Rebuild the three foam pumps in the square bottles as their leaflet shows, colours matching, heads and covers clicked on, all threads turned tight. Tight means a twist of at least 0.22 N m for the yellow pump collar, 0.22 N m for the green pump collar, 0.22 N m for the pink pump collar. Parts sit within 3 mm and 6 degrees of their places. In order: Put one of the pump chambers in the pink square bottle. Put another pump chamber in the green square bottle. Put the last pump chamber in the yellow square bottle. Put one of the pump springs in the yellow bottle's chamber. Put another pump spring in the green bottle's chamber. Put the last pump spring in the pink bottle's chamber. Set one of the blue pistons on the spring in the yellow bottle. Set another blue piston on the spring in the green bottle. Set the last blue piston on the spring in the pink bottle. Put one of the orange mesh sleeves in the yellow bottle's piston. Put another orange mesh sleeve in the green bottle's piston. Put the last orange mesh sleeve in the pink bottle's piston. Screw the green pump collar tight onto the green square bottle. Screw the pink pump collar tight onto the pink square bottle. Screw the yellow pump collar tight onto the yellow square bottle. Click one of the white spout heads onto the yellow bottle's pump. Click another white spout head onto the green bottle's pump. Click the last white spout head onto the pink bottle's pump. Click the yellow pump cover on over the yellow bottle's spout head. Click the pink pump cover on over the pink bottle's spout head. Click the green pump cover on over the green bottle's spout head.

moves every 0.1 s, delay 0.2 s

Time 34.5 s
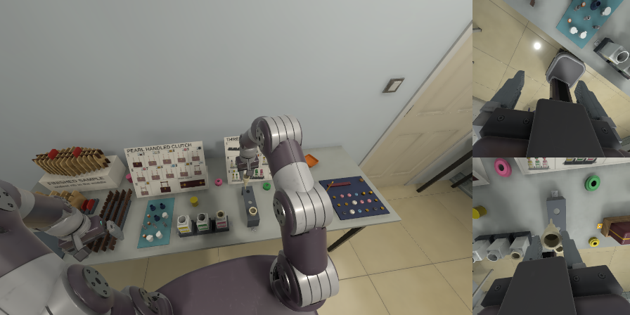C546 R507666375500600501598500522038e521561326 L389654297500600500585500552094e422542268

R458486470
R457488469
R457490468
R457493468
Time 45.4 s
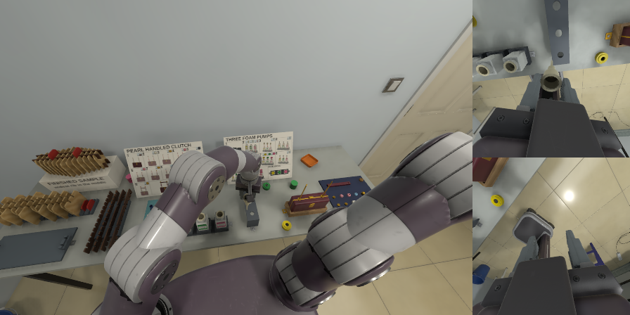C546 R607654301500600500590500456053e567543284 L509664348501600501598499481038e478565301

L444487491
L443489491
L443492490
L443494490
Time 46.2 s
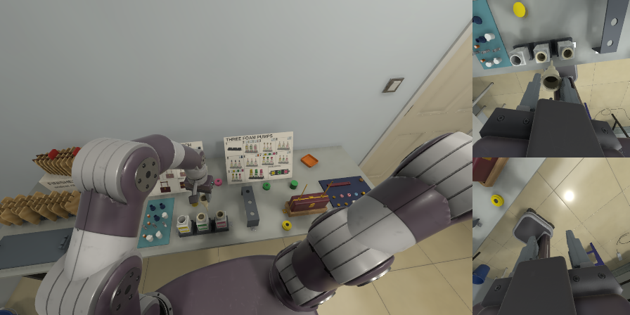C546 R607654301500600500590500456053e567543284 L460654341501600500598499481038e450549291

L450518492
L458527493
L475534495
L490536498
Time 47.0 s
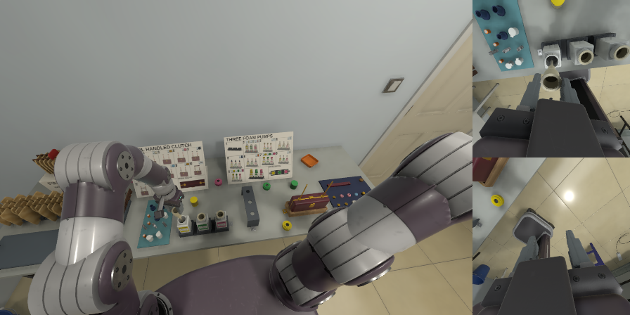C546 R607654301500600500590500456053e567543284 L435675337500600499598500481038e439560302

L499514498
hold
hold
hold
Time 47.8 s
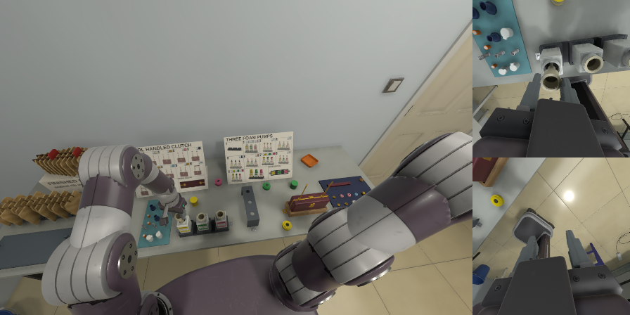C546 R607654301500600500590500456053e567543284 L435684337500600500598500481038e438565305

L500519499
L499519498
L499516497
hold
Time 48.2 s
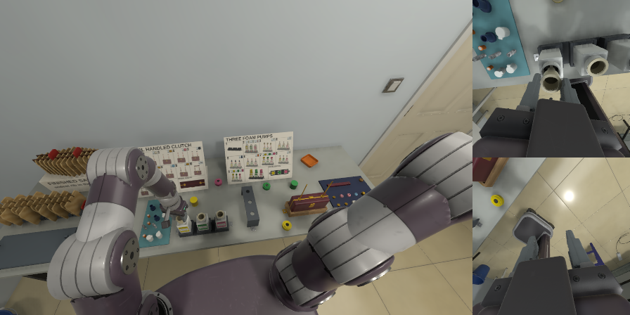C546 R607655302500600500590500456053e567543284 L435690337500600500598500481038e438569308

hold
hold
L499495498
L499487498
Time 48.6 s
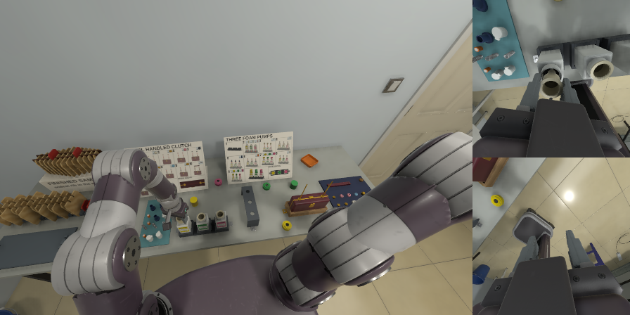C546 R607655302500600500590500456053e567543284 L435693336500600501598500481038e438571309

L499480500
L499480499
L499485501
L499491502
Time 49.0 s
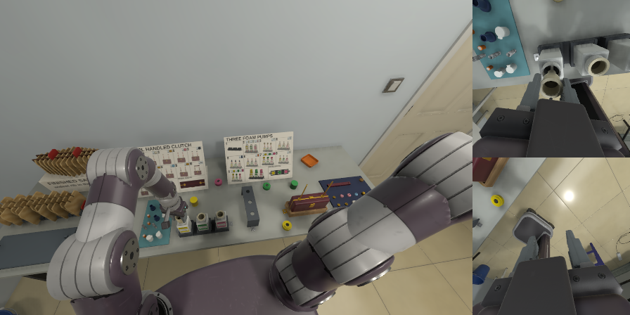C546 R607654301500600500590500456053e567543284 L435688336500600500598500481037e438568307

L499495503
hold
hold
hold
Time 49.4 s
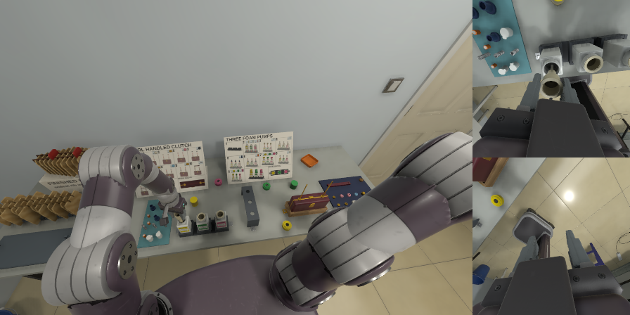C546 R607654301500600500590500456053e567543284 L435684337500600500598500481037e438565305

L500508500
L500517501
L497518501
L494514501
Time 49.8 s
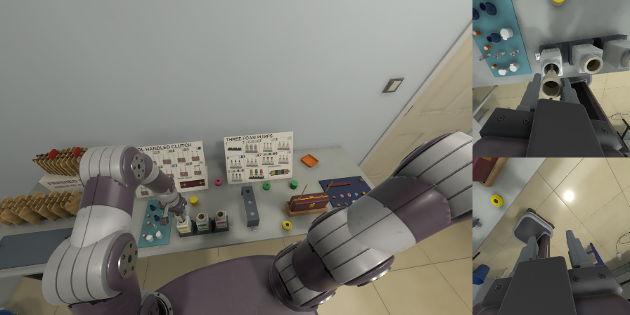C546 R607654302500600500590500456053e567543284 L435686338500600500598500481037e438568308

L494509500
L497505498
hold
L500500499500500500510
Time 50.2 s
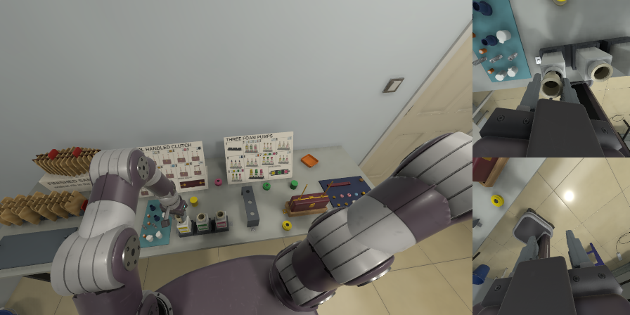C546 R607654301500600500590500456053e567543284 L434692338500600500598500481037e437571309

L500500499500500500505
hold
hold
L499498499
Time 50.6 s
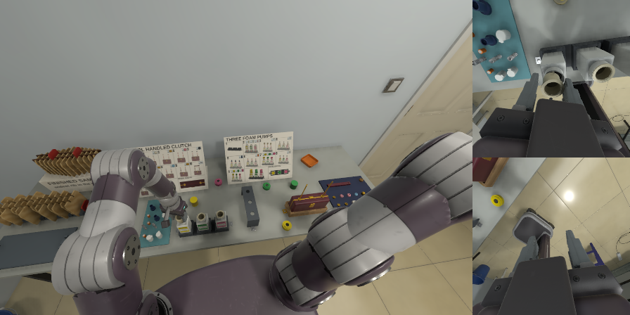C546 R607654301500600500590500456053e567543284 L434692338500600500598500481042e437571310

L499490499
L499484499
L499488499
L499495499
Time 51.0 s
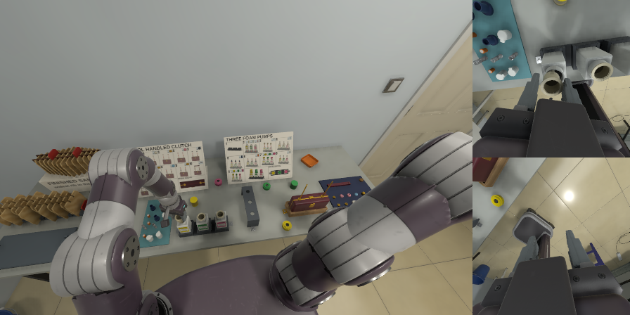C546 R607654301500600500590500456053e567543284 L434689338500600500598500481042e437569308

hold
hold
L500501499
L500502499500500500492
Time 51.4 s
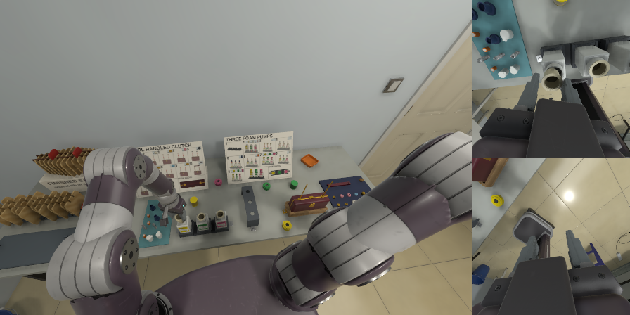C546 R607654301500600500590500456053e567543284 L434688338500600500598500481042e437568307

hold
hold
hold
hold
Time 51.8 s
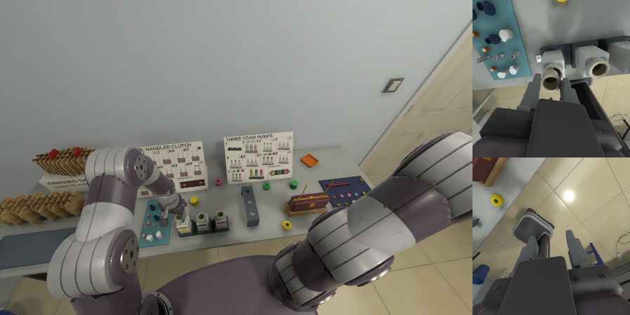C546 R607654301500600500590500456053e567543284 L434688338500600500598500481037e437568308

hold
L500495499
L501491499
L503490498
L504491498
L503494499
hold
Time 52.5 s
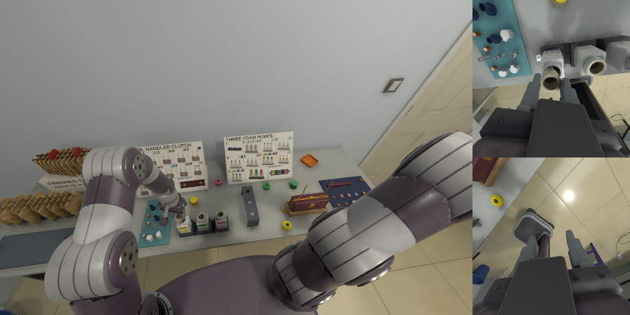C546 R607654301500600500590500456053e567543284 L435685338500600500598500481037e438566306

hold
hold
L499501499500500498500
L499502499500500496500
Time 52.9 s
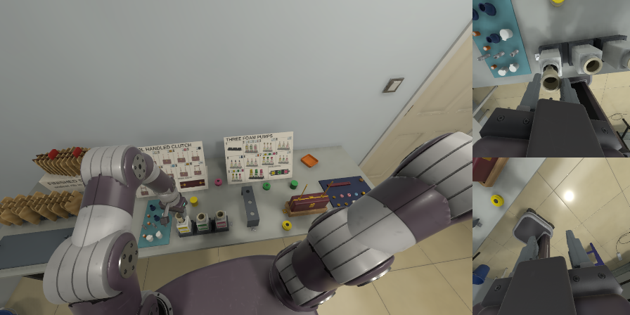C546 R607654301500600500590500456053e567543284 L435684338500600500598500481037e439565306

L499502500500500496500
L499504500500500496500
L499510499
L499516499500500499500
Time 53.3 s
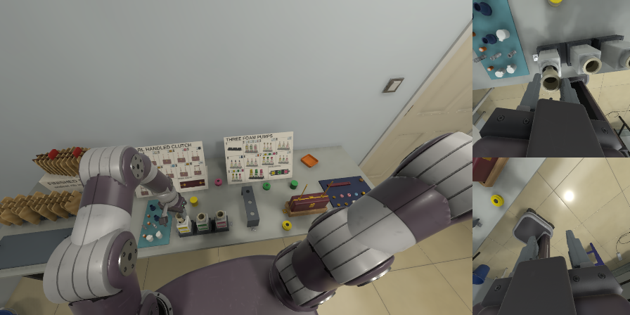C546 R607654301500600500590500456053e567543284 L435686338505600499598495481037e436567306

L499519499
L499517499
L500510499
hold
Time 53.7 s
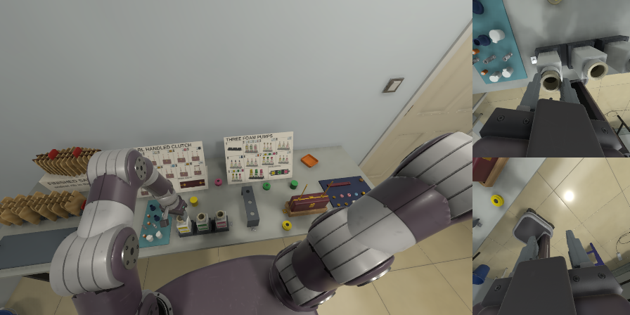C546 R607654301500600500590500456053e567543284 L435693338506600499598494481037e435572310

hold
hold
L499499499500500500515
hold
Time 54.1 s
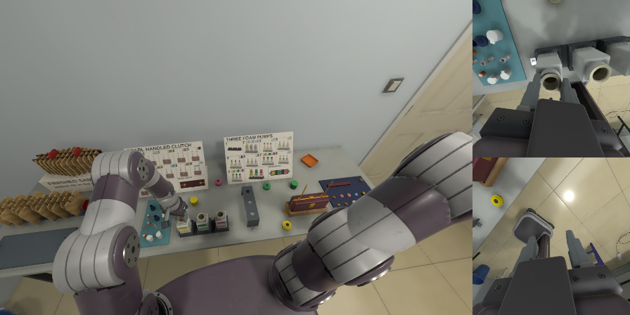C546 R607654301500600500590500456053e567543284 L435694338506600499598494481037e436573310

hold
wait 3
L499495499
L497490499500499500500
L484487501500492501500
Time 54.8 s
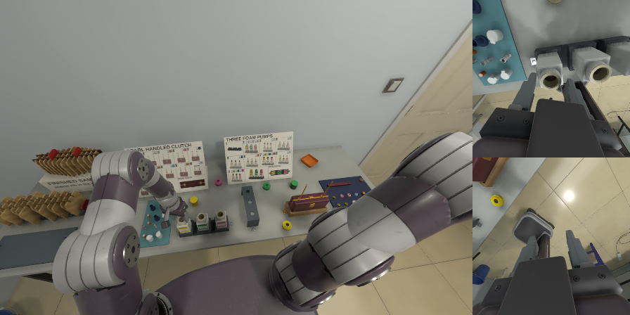C546 R607654301500600500590500456053e567543284 L435694338506600499598494481052e436573310

L469489503499484502469
L459497505499479502500
L455508506500478503500
L456518505500478503500
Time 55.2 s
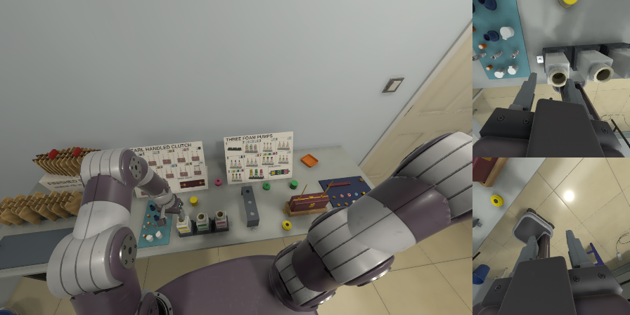C546 R607655302500600500590500456053e567543284 L427689339504600499600496496023e429571308

L461525505500480503500
L472531503500486502500
L482534501500491502500
L491526500
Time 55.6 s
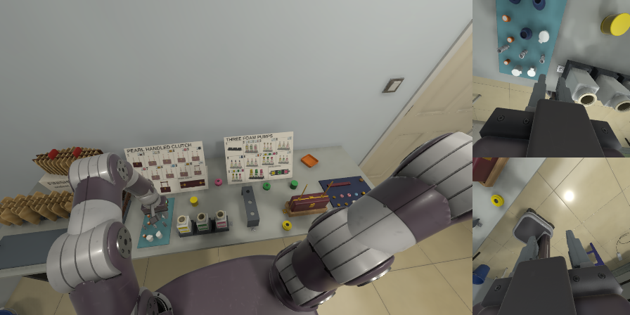C546 R607654301500600500590500456053e568543284 L412696341502600500597498523021e422578310

L497514499501499501500
L500506499
hold
hold
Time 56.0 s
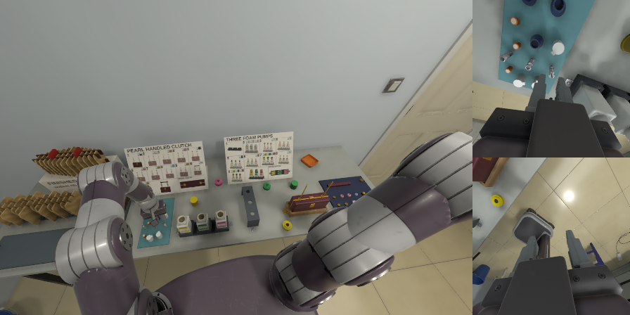C546 R607654301500600500590500456053e568543284 L407707342501600499595500531021e418587313

hold
L500506499
L501513498
L501516498
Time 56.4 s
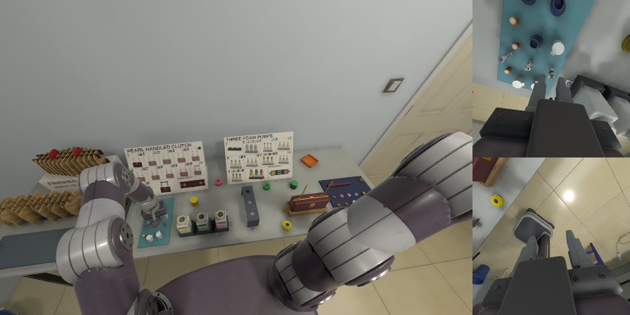C546 R607654301500600500590500456053e568543284 L407708342500600500595500531021e418589314

L500514499
L499508499
hold
L500499499
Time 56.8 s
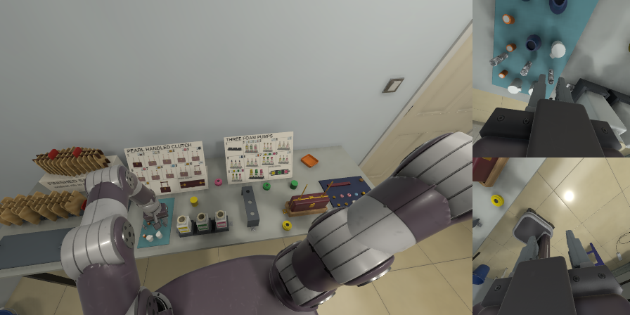C546 R607654301500600500590500456053e568543284 L407714342500600500595500531021e417594315

hold
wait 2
L500499499500500500487
hold
hold
